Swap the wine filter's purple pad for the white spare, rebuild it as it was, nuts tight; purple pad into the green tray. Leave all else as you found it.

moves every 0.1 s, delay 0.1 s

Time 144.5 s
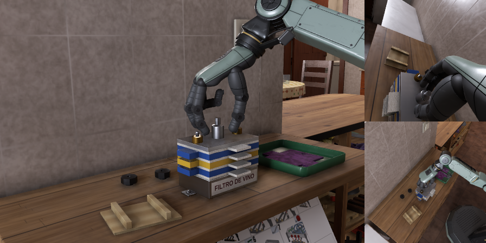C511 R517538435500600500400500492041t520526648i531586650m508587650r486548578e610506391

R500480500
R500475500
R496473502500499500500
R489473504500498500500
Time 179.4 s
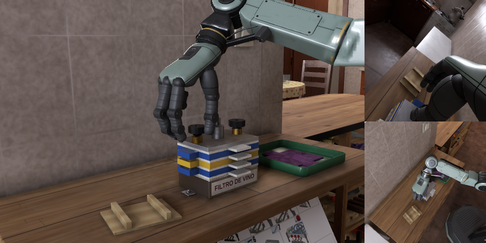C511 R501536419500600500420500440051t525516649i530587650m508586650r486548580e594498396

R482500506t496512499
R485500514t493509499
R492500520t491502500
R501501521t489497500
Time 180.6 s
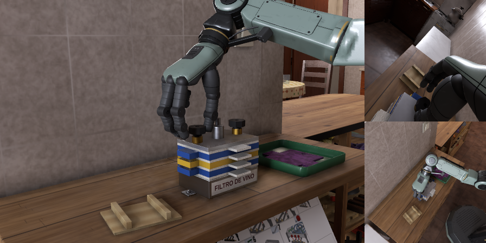C511 R503536422499600500420500440053t516515649i530587650m508586650r486548580e594498398

R485501489t505511500
R481501497t501514499
R481500506t496514499
R484500514t493511499
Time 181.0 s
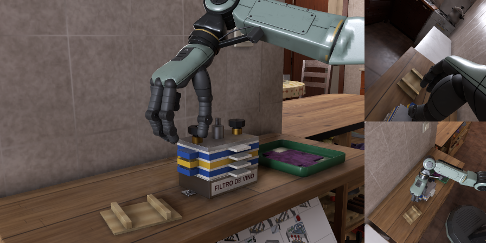C511 R497536418500600500420500441044t530523649i530587650m508586650r486548580e591497397

R492500520t491504500
R502501521t489498500
R511502518t489492501
R518502513t492487502
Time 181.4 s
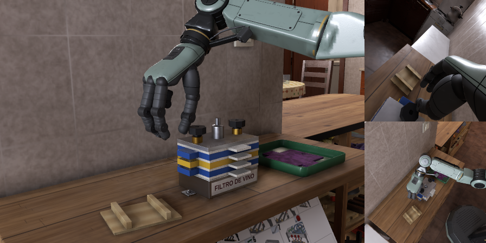C511 R495536425500600500420500440028t520540646i530587650m508586650r486548580e587493401

R520502504t497484502
R519502495t503485502
R515502487t507489502
R509501482t510495501
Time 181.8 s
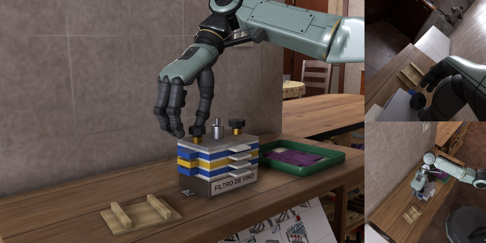C511 R503536425499600500420499440048t511519648i530587650m508586650r486548580e593497399

R499501481t510501501
R491501483t509507500
R484500489t506511500
R481500497t502514499
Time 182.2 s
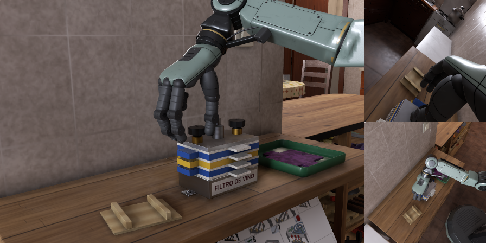C511 R500536418500600500420500440052t526515649i530587650m508586650r486548580e593498396

R482500506t496514499
R485500514t493511499
R492501520t491504500
R501502521t489498500
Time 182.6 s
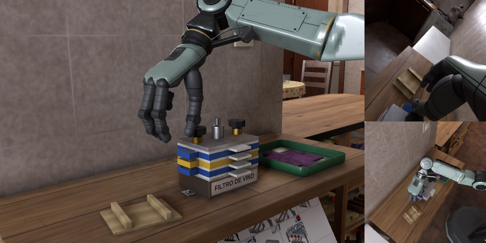C511 R494536421500600500420500441032t528535647i530587650m508586650r486548580e588495398

R510502519t489492501
R518502514t492487502
R525502507t497483503
R528501502t502484502
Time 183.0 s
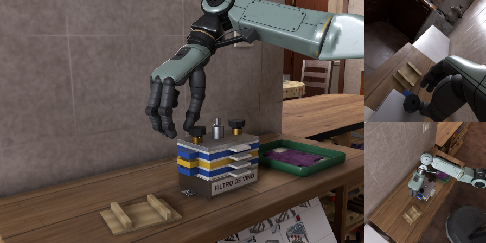C511 R499536428499600500420500440034t512534647i530587650m508586650r486548580e589494402

R520500499t506489502
Rt505498500
Rt505501500
R501501501t504502500
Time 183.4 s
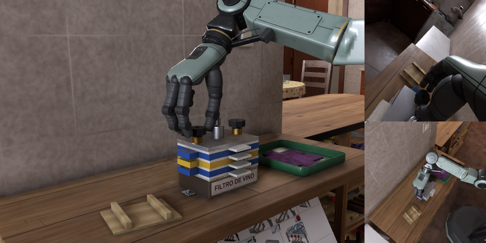C511 R505536427499600500420499440044t517523649i530587650m508586650r486548580e594497400

Rt503502500
R501500501500498500500i500499500m500499500
R501500501500484500500t500504500i500495500m500496500
R500501501500468500500t499504500m500495500
